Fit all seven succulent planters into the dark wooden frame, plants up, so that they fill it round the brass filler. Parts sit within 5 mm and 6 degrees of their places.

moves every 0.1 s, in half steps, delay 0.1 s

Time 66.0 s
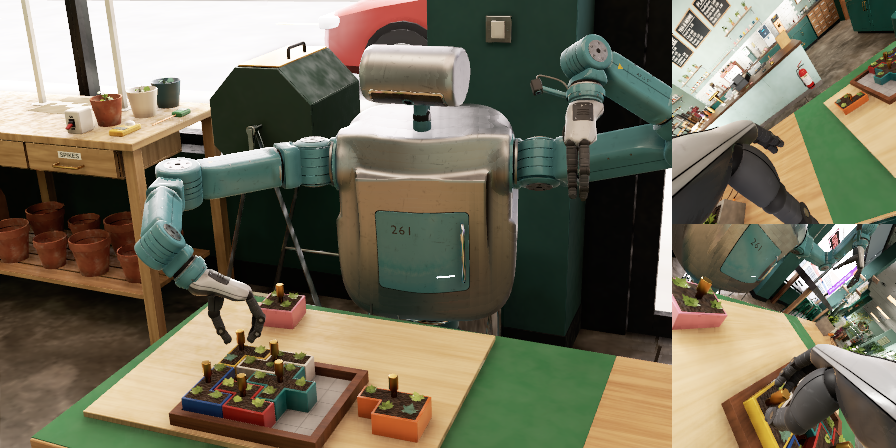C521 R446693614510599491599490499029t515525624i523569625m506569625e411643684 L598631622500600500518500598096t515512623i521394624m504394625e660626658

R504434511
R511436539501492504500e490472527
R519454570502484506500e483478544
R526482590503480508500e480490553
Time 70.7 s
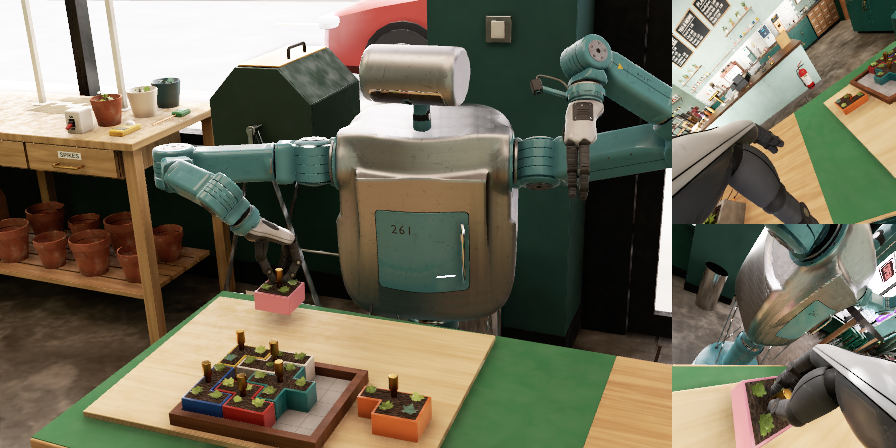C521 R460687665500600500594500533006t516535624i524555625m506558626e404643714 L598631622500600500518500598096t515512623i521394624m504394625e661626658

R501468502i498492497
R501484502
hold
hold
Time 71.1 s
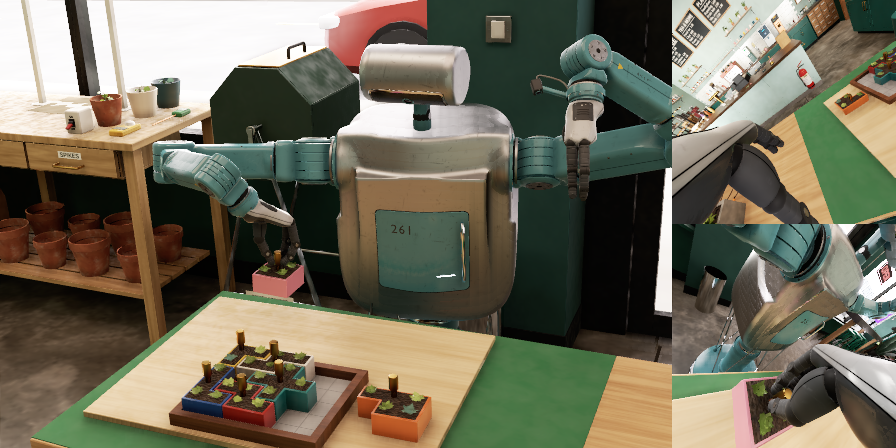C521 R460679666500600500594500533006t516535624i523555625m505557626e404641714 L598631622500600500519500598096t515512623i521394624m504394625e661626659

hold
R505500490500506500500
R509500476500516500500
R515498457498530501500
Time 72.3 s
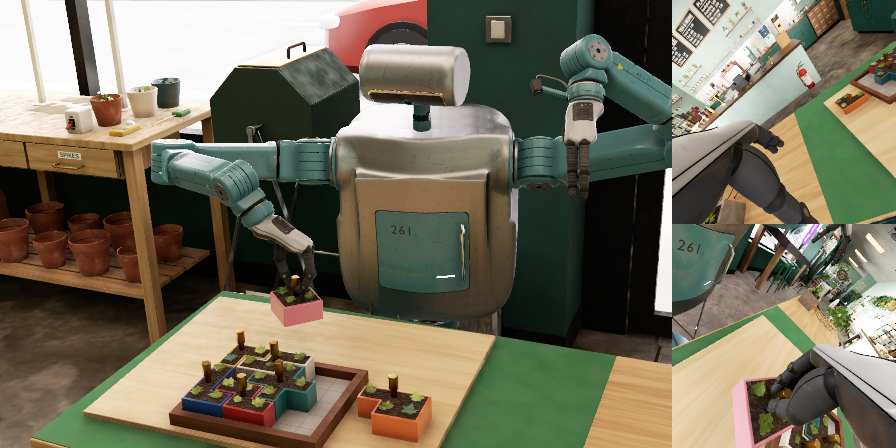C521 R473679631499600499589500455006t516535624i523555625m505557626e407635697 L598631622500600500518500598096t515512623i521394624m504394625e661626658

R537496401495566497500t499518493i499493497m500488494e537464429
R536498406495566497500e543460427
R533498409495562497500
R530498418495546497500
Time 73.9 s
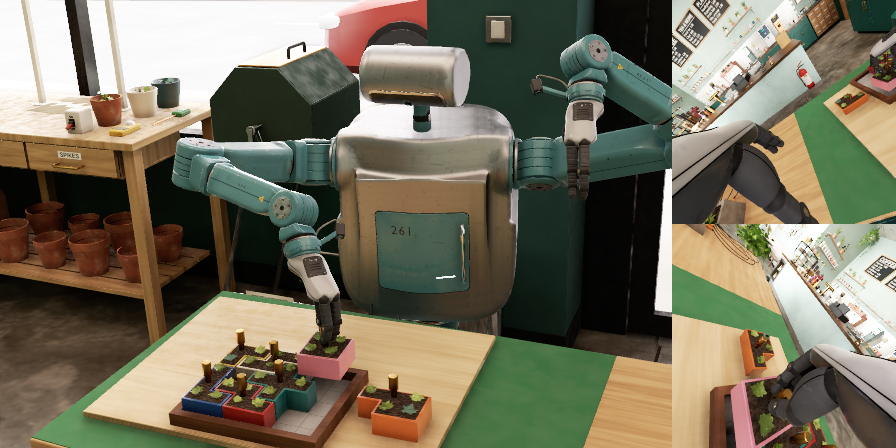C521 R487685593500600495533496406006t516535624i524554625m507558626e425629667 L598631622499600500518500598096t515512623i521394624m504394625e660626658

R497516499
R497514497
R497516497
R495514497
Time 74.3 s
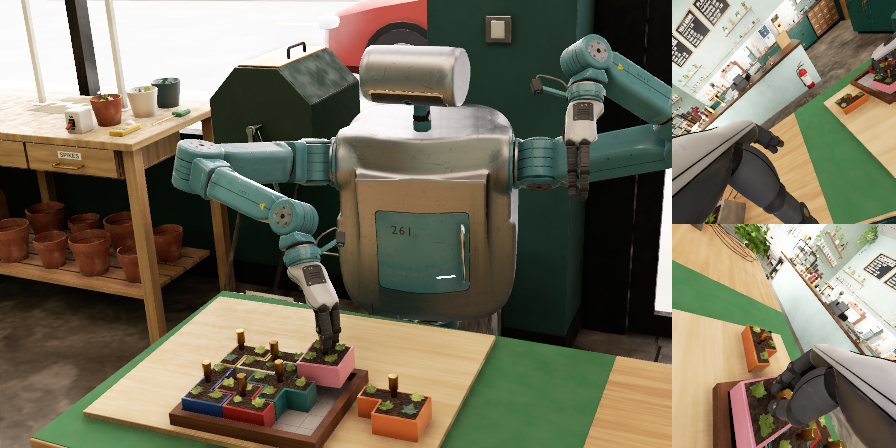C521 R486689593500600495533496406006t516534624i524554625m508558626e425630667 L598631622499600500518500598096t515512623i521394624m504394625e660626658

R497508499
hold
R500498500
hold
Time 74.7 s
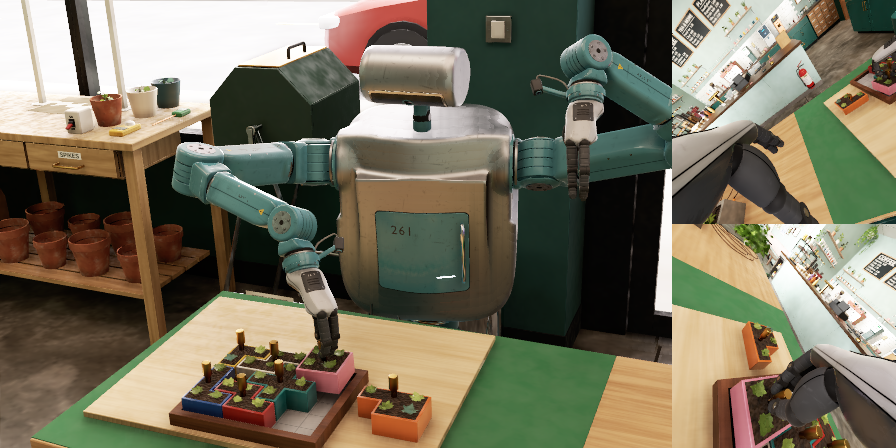C521 R486691592500600495532496406006t516534624i524554625m508557626e425631667 L598631622500600500518500598096t515512623i521394624m504394625e660626658

hold
R500496500501502504500
R500496500501504508500
R500502500500504506500
R501510502501502502500
R503518503
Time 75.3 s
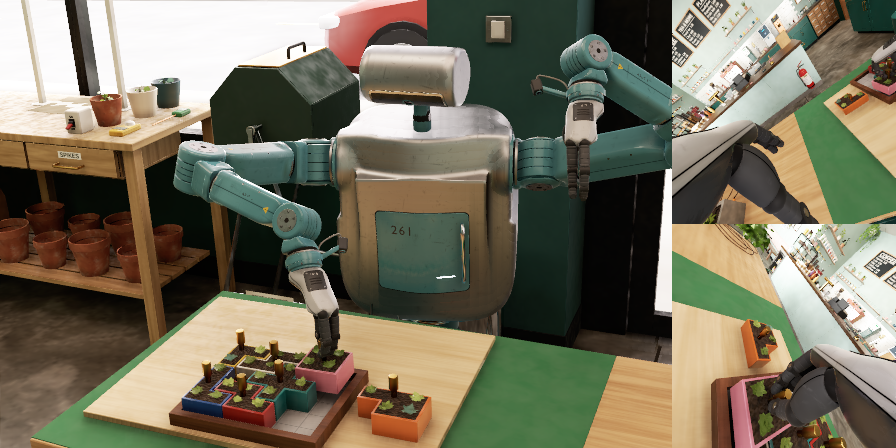C521 R486691592496600495531497405006t516534624i524554625m508558626e426630666 L598631622499600500518500598096t515512623i521394624m504394625e660626658

R505520503
R504516501i499496498m498486492
R503510501
R501506502
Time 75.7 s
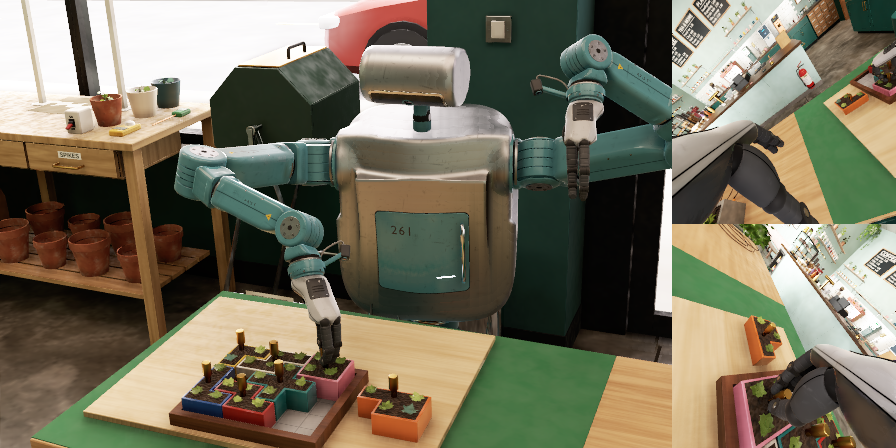C521 R486695592496600496530497405006t516534624i524555625m508557625e427632665 L598631622500600500518500598096t515512623i521394624m504394625e660626658

hold
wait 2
Rt499509497i500498499m499493496
Rt500499500i500499500m500499500
Ri500501500m500501500
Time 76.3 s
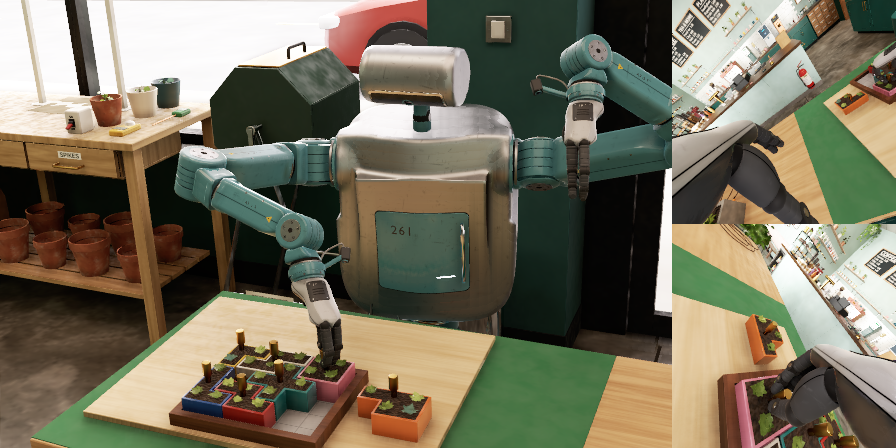C521 R486696593496600496530497405008t516534624i524555625m507558625e427633665 L598631622500600500518500598096t515512623i521394624m504394625e660626658

Rt500499500i500502500m500501500
R500500500t500498500i500503500m500502500
R500500500t500497500i500503500m500502499
Rt500492500i500510500m500509499
Rt500494500
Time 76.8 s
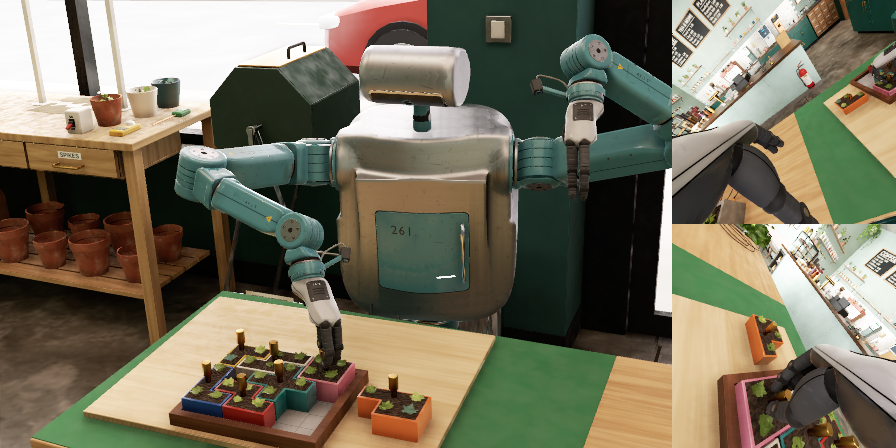C521 R486696593496600496530497405014t516531624i524559625m507561625e427633665 L598631622500600500518500598096t515512623i521394624m504394625e660626658

Ri500508501m499506500
Rt499498500
Rt499498500m499500500
hold
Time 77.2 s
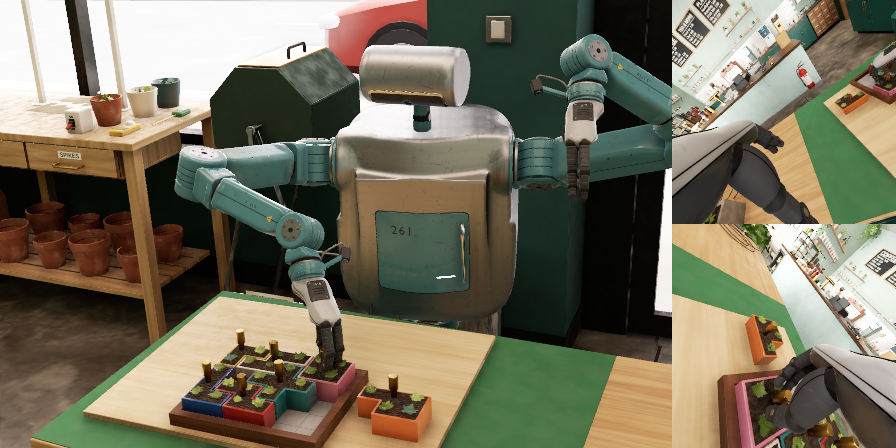C521 R486696593496600496530497405027t515526624i524568626m506569625e427633665 L598631622499600500518500598096t515512623i521394624m504394625e660626658

Rt499498500
hold
Rt499498501
Rt499497501
hold
R500496500
R500488500
R500470500
R500448500t500501500e501470508
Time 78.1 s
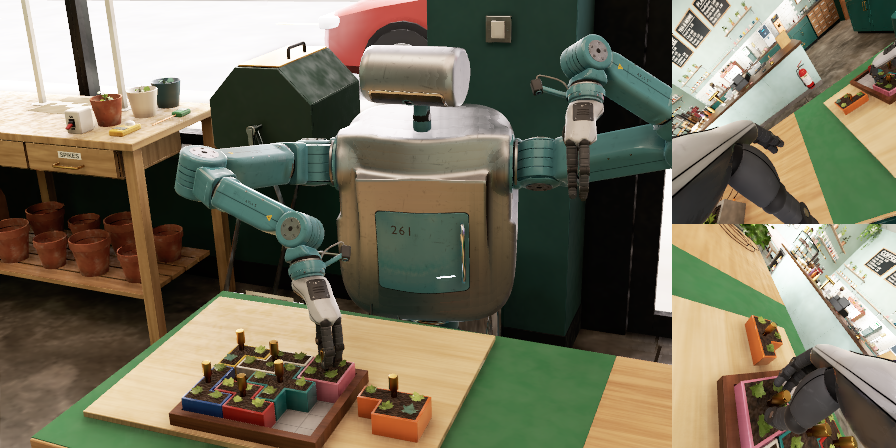C521 R486694593496600496530498405030t515524625i524568626m506569625e427631665 L598631622500600500518500598096t515512623i521394624m504394625e660626658

R513436489502490499500e509468501
R535438473504476499500e526478483
R556460458504462499500e546492461
R568492446504454499500
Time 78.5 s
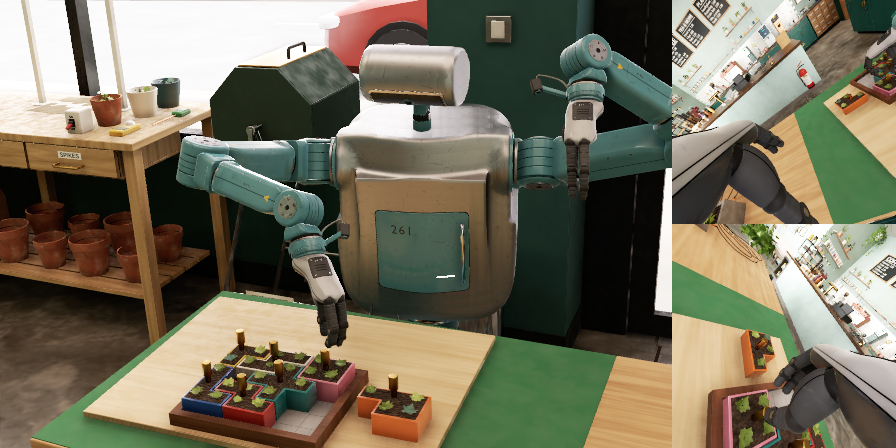C521 R491682589497600497541499409029t515524625i524568626m506569625e432626662 L598631622500600500518500598096t515512623i521394624m504394625e661626658

R573514442503454497500
R572520444503456497500
R564516451501462497500
R552514460501472497500
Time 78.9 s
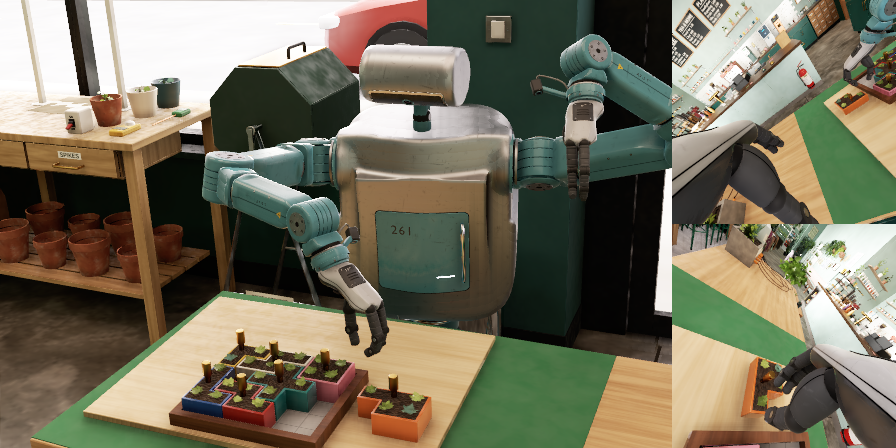C521 R507684577499600500569500428029t515525625i524568626m506569625e448635649 L598631622500600500518500598096t515512623i521394624m504394625e660626658

R536512469499484498500
R523508480
R511502490
hold
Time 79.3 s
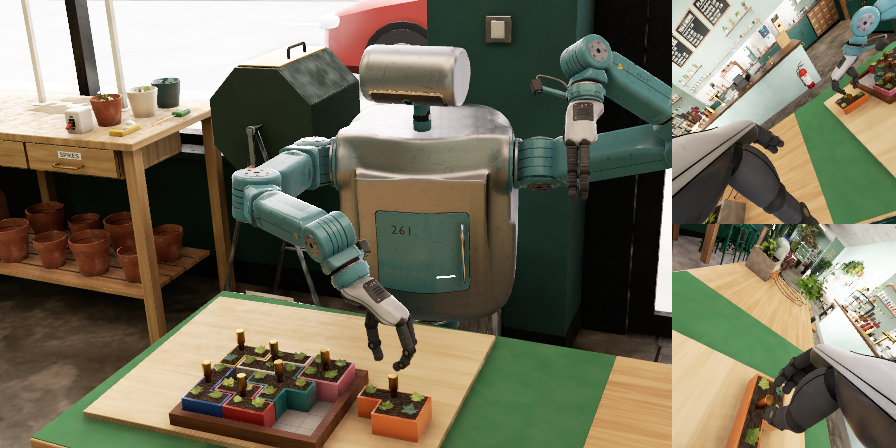C521 R514686572501600500576500435029t515525625i524568626m506569625e456639646 L598631622500600500518500598096t515512623i521394624m504394625e660626658

hold
hold
hold
R500514500
R500530500
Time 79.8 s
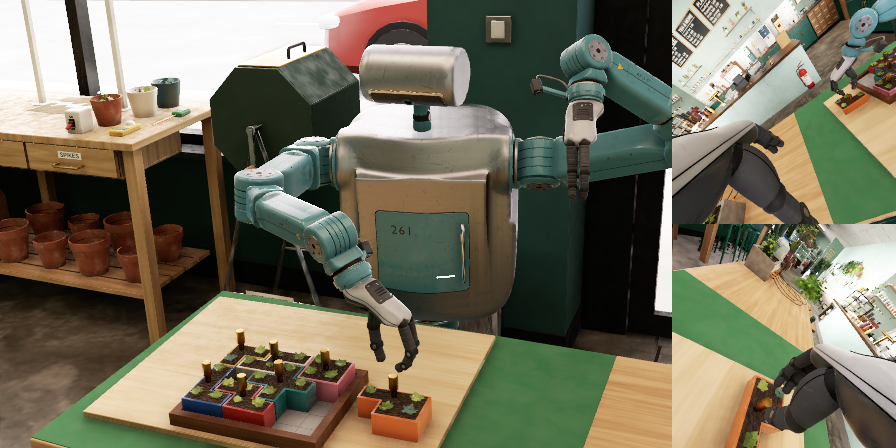C521 R514686571500600500576500435029t515525625i524568626m506569625e457639646 L598631622500600500518500598096t515512623i521394624m504394625e660626658

R499546498501500502500
R499550498e504518499
R500542500
R500524500
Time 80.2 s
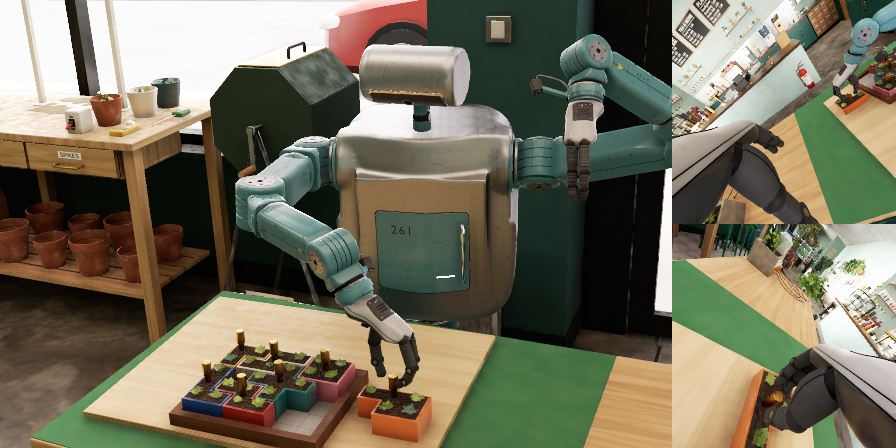C521 R514695571500600500576500435029t515525625i524568626m506569625e457643645 L598631622499600500518500598096t515512623i521394624m504394625e661626658

R500512500
hold
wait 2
Rt500507500i500494500m500496501
hold
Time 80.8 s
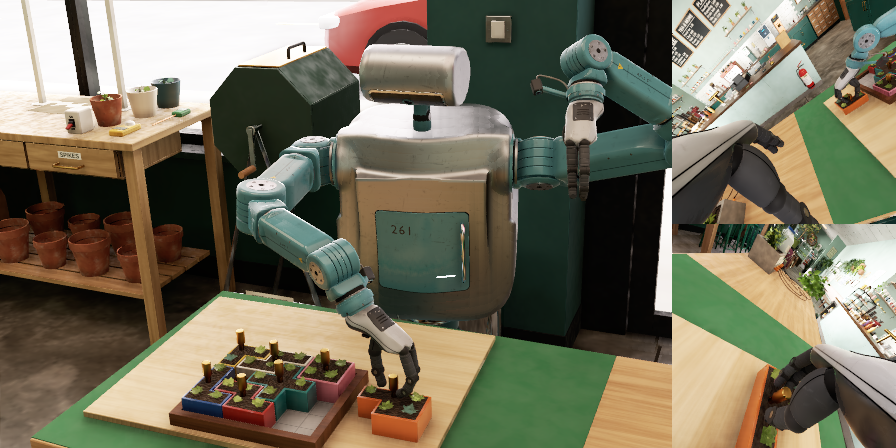C521 R514698571500600500576500435029t515525625i524568626m506569625e457644645 L598631622500600500518500598096t515512623i521394624m504394625e661626658

Rt500507500i500494500m500495500
Rt500506499i499494499m500494499
Rt500506500i500494500m500494500
Rt500505500i500495500m500495500
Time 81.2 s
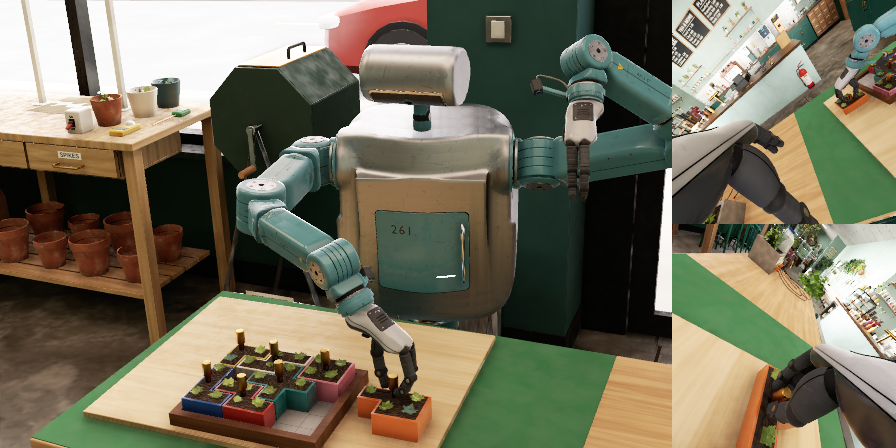C521 R514698571500600500576500435012t515533625i524560625m506562625e457644645 L598631622500600500518500598096t515512623i521394624m504394625e661626658

Rt500499500i500501500m500495500
Rt500503499i499498499m500499499
Rt501511497i499494498m500496498
Rt502517495i498491498m500494497
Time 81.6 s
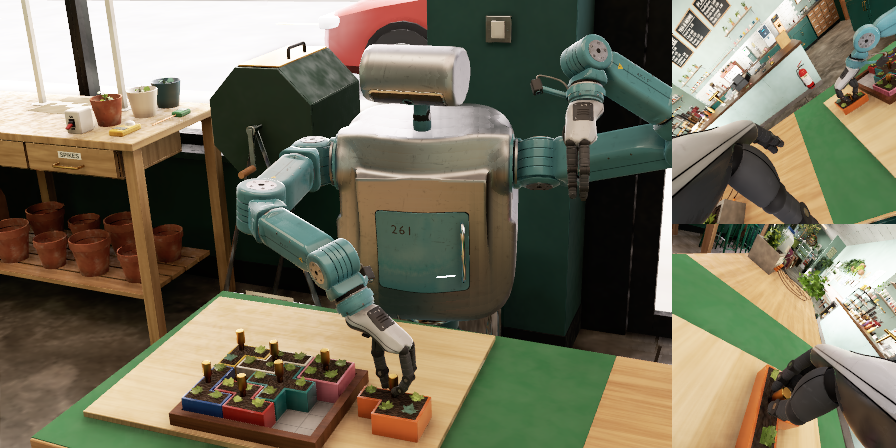C521 R514698571500600500576500435010t515534625i524559626m506559626e457644645 L598631622500600500518500598096t515512623i521394624m504394625e661626658

R500496500
R500488500i498492497m499493497
R500472500i498491497
R500454500t502517493i498490496m499492496
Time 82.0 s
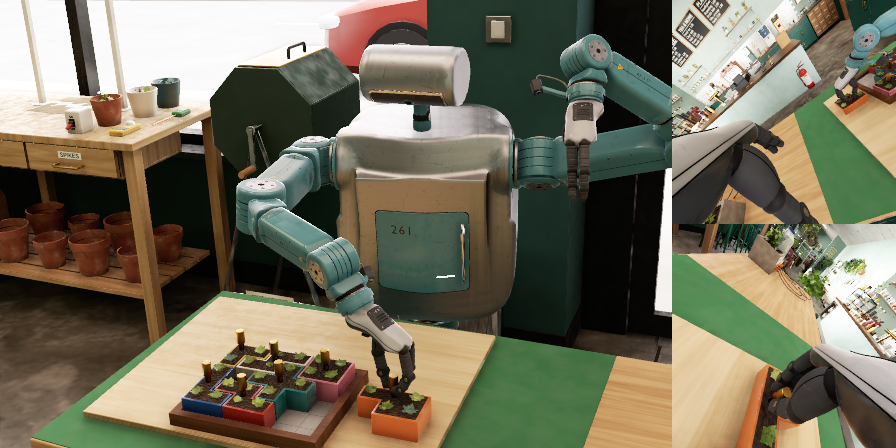C521 R514696571500600500576501435007t515536625i524558626m506559625e457643645 L598631622500600500518500598096t515512623i521394624m504394625e661626658

R500438500t502519493i498489496m500492496
R500430500t502520492m500491495
R500438500t502519493i498488496
R500456500
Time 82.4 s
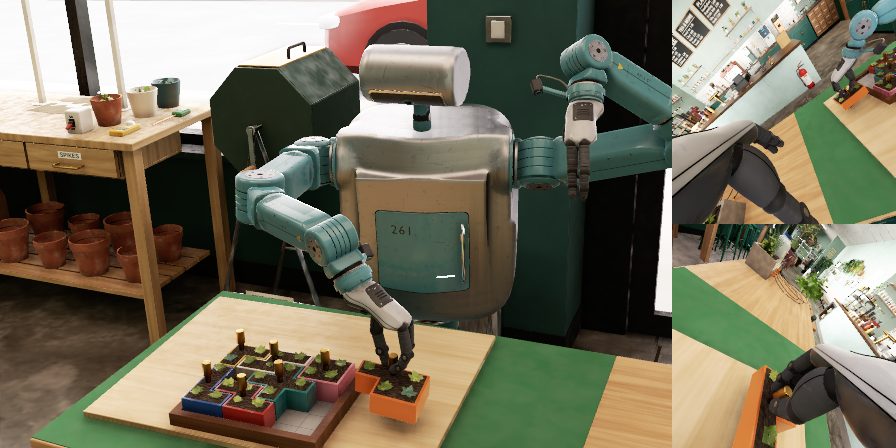C521 R514684571500600500576501435006t515537624i524558626m506559625e457637646 L598631622500600500518500598096t515512623i521394624m504394625e661626658

R502476499
R502490499
Re501490502
hold
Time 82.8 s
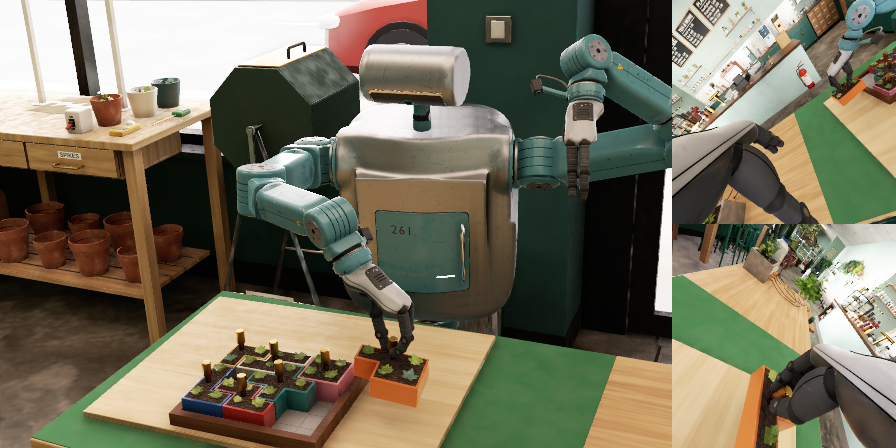C521 R514679571500600500576501435006t514537624i525557626m506559625e458636646 L598631622500600500518500598096t515512623i521394624m504394625e661626658

hold
hold
R496496501498508501500
R492494501498516501500
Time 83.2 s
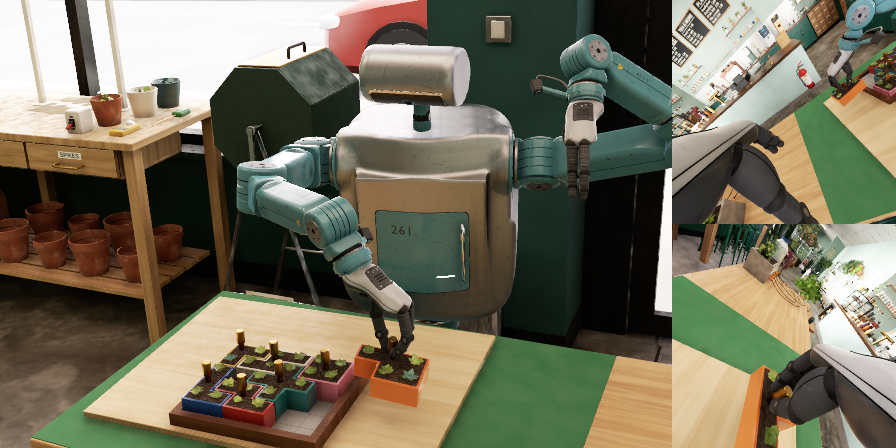C521 R514679571500600500576501435006t514537624i525557626m506559625e458635646 L598631622500600500518500598096t515512623i521394624m504394625e661626658

R483492499499528503500
R476492497497542503500
R469492496496554506500
R463494496496562506500
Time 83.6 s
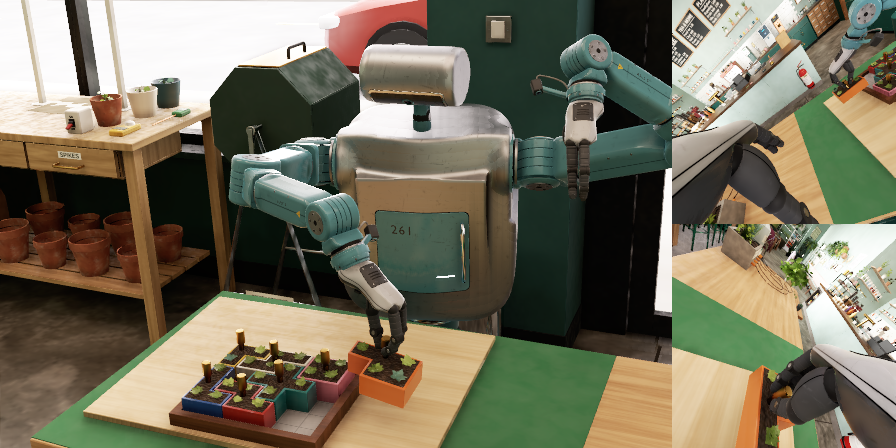C521 R510678570497600499557501418006t514537624i525557626m506559625e454629648 L598631622499600500519500598096t515512623i521394624m504394625e661626658

R463496496493564504500t504519493i496489495m500490495e500456513
R463498496493566504500e511458509
R463500497493566504500e520464504
R463502496491566505500e527478497
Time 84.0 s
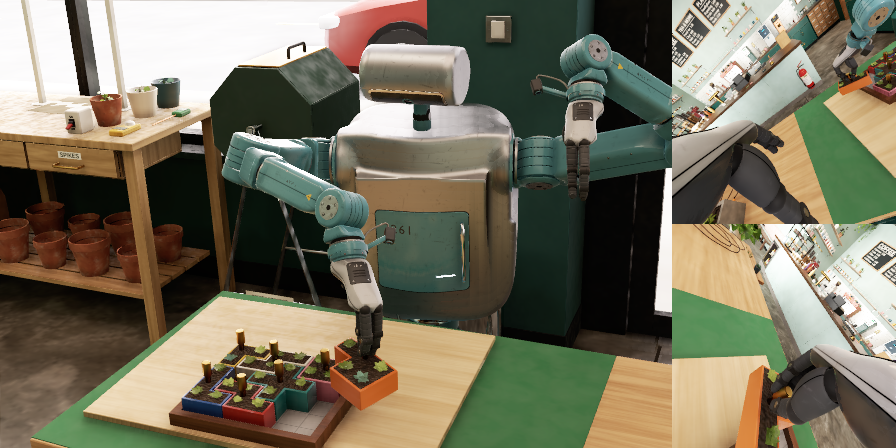C521 R502678570492600497512498401006t514537624i524558626m506559625e456620650 L598631622500600500518500598096t515512623i521394624m504394625e660626658

R463496496489566504500e532482496
R463498497491566503500
R463500496491564503500e530508488
R465500495489562504500e532518487
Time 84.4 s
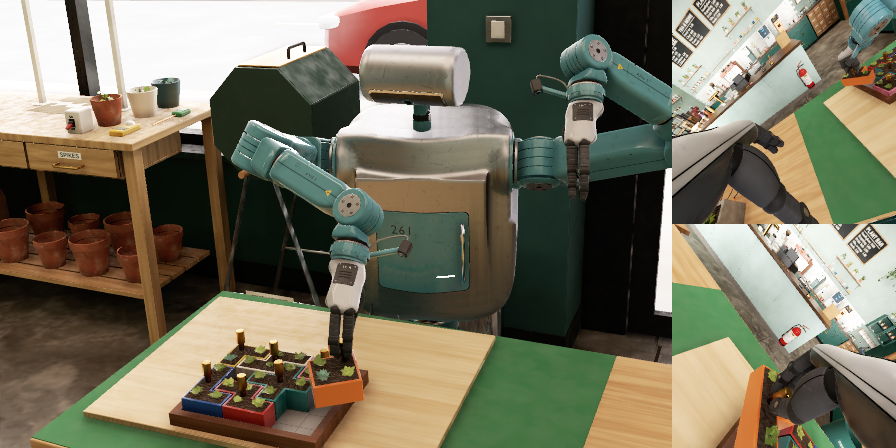C521 R494679569488599496470492405006t514537624i524558626m506559625e460618650 L598631622500600500518500598096t515512623i521394624m504394625e660626658

R465502497491554503500e532514487
R467502496491544503500
R467514496494528502500
R472518497498512501500
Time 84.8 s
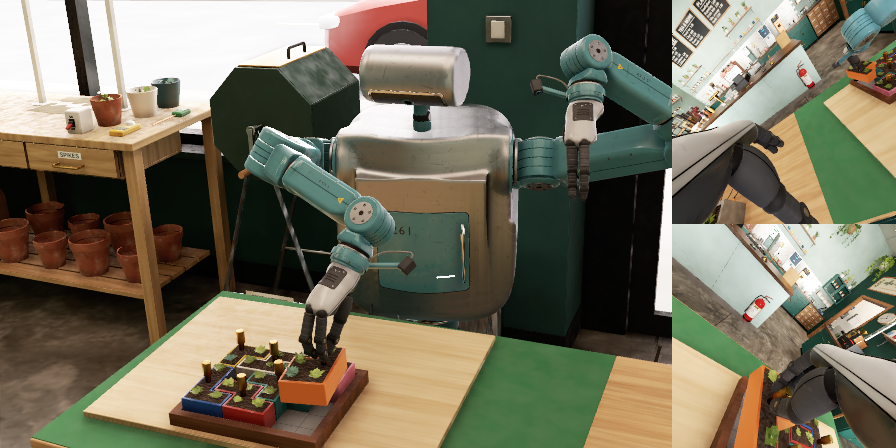C521 R485680567484599494434485427006t514537624i524558626m506559625e466622647 L598631622500600500518500598096t515512623i521394624m504394625e660626658

R481518500
R492514501
R500508500499500503500
hold
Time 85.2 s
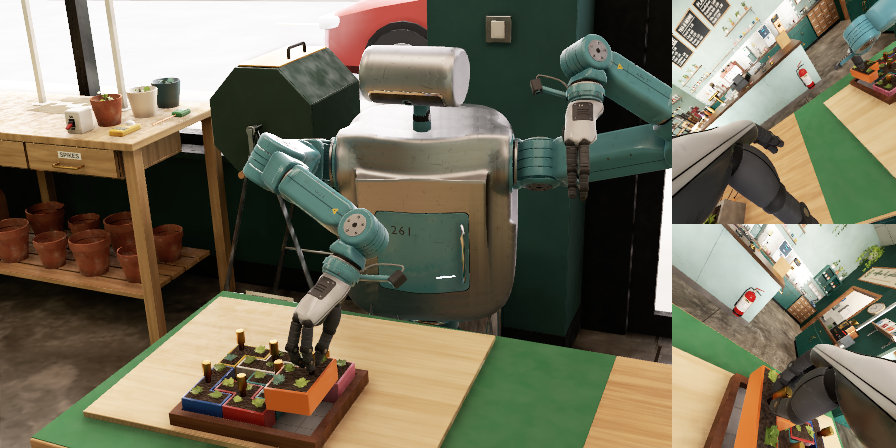C521 R482684567484599494431485429006t514537624i524558626m506559625e465624647 L598631622499600500518500598096t515512623i521394624m504394625e660626658

hold
hold
R501502497503500503500
R503508497504502507500
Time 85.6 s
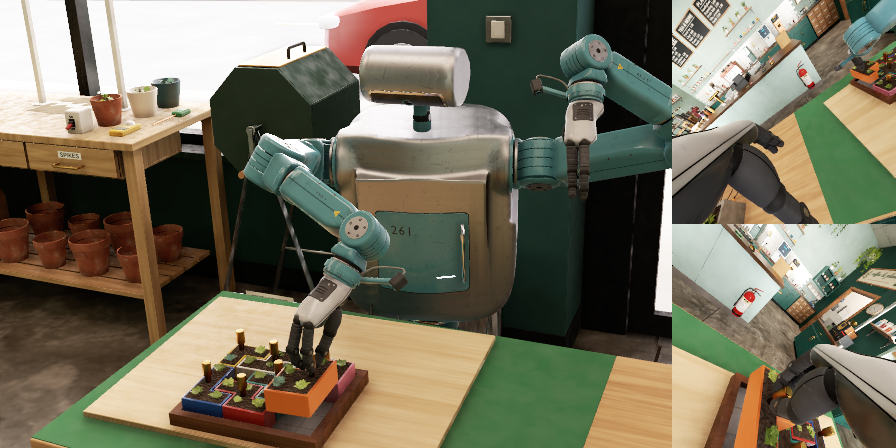C521 R482684567483598494431484429006t514537624i524558626m506559625e465624646 L598631622500600500518500598096t515512623i521394624m504394625e660626658

R502514499
R500516500t505519493
R497516503
R497514505
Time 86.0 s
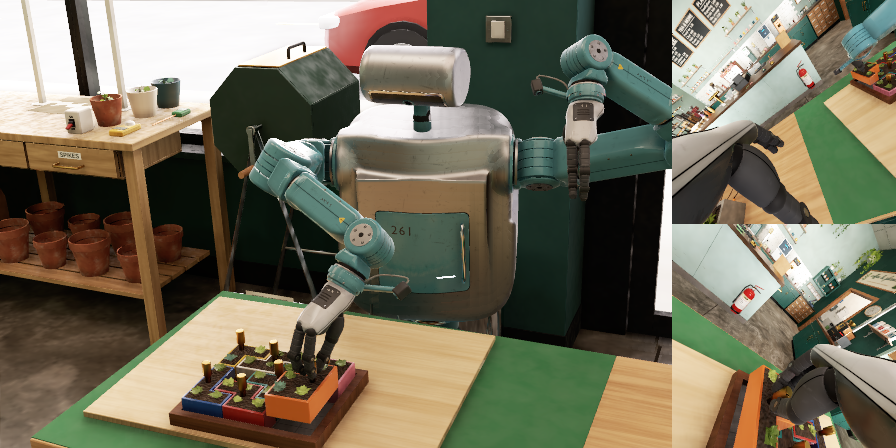C521 R482687567480598496431483429006t514537624i524558626m506559625e468627645 L598631622500600500518500598096t515512623i521394624m504394625e660626658

R498514507e491514497
R498514507e489516497
hold
hold
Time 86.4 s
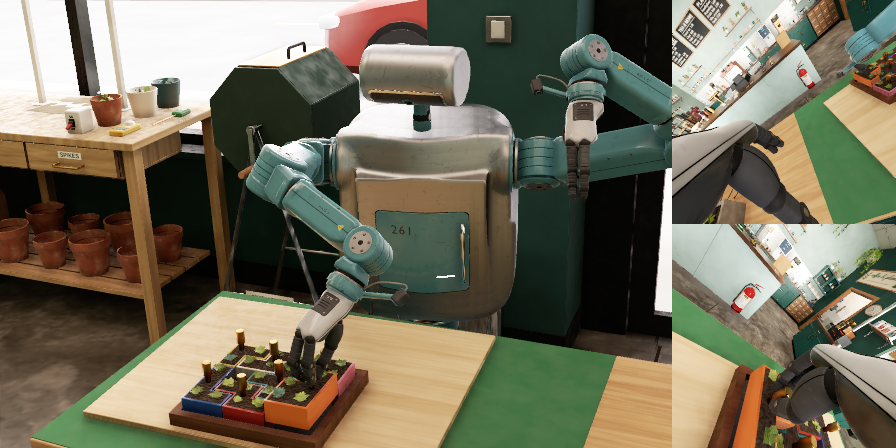C521 R482691568480598496431483429006t515537624i524558626m506559625e465629645 L598631622500600500519500598096t515512623i521394624m504394625e661626658

R500498500
hold
R501498502501500502500
R501500502503500501500
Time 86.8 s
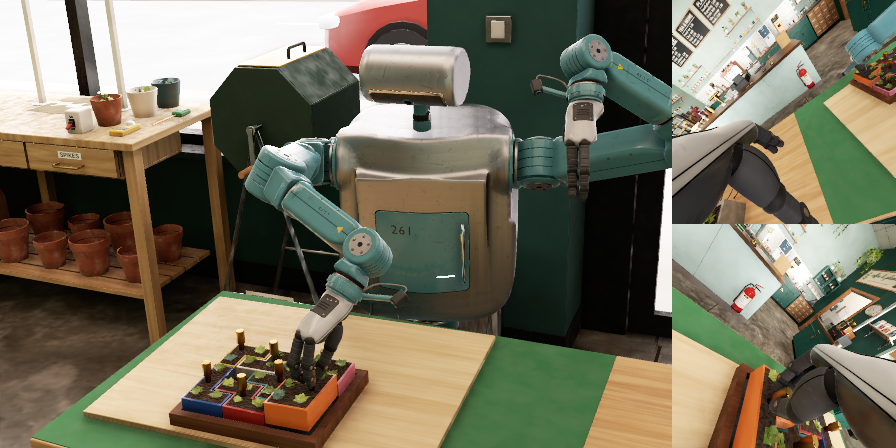C521 R482691568480598496431483429006t515537624i524558626m506559625e465629645 L598631622500600500518500598096t515512623i521394624m504394625e661626658

R498500501505498503500
R498506501
R500510500
R501516497
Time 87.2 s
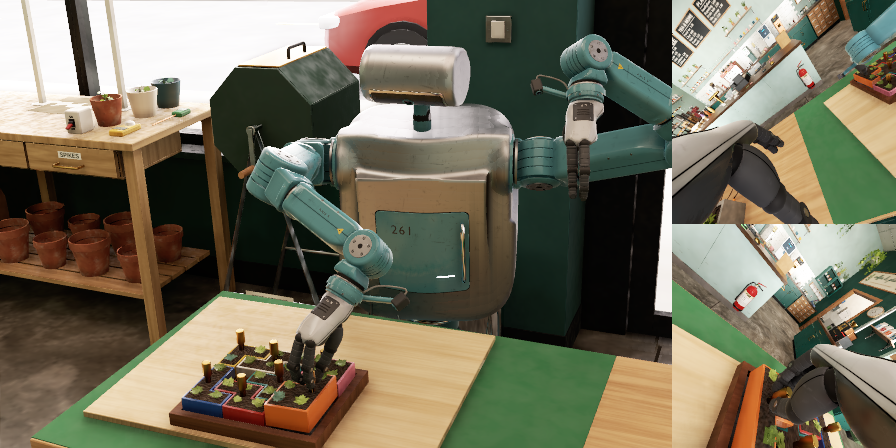C521 R482692568479598498432484428006t515537624i524558626m506559625e466630645 L598631622499600500518500598096t515512623i521394624m504394625e661626658

R503520495
R503516497
R502510499
hold
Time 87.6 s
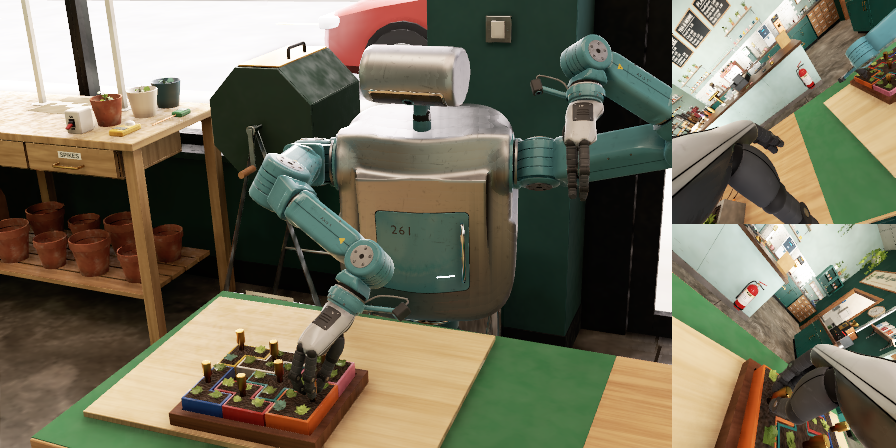C521 R482696568479598498432484428006t515537624i524558626m506559625e467633644 L598631622500600500518500598096t515512623i521394624m504394625e660626658

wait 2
R500502500t502509497i499494498m500495498
Rt501500500i500499500m500499500
Rt500499500i500501500m500501500
Rt500499500i499502500m500502500
Rt500498500i499502500m500502500
Rt500498500i500503500m500503500
Rt500491499i500508499m500509499
